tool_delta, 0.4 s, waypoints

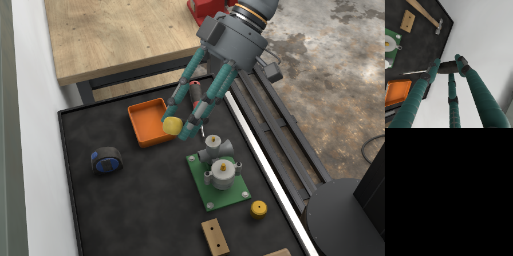R -29 534 431, -53 65 -54, 20 -52 -83, 46. Base. Camera 1775, -2 78 62, 100 2 0

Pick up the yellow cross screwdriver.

R516474440480464542495 B500500500
